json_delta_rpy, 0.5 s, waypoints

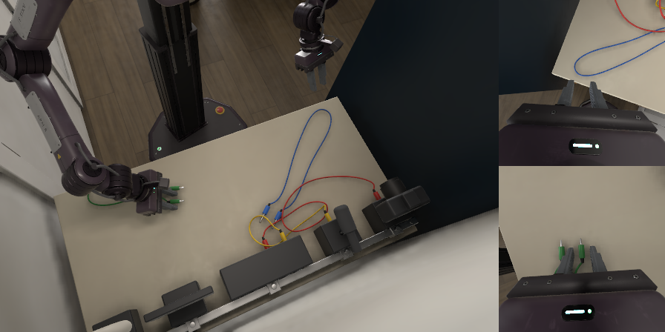R 379 -321 18, 28 41 -87, 83 -56 0, 30. L 365 235 105, 50 1 -86, 0 -100 0, 30. Base. Camera 685 -377 975, -25 29 -92, 62 78 8

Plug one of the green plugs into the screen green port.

{"right": {"position": {"x": -0.1, "y": 0.0, "z": -0.7}, "rotation": {"roll": 0.1, "pitch": 0.6, "yaw": 0.1}, "grip": 0.00}, "left": {"position": {"x": 0.7, "y": 1.0, "z": -0.5}, "rotation": {"roll": -0.1, "pitch": 0.0, "yaw": 0.0}}, "base": {"forward": 0.0, "left": 0.2, "turn_left": 0.0}}
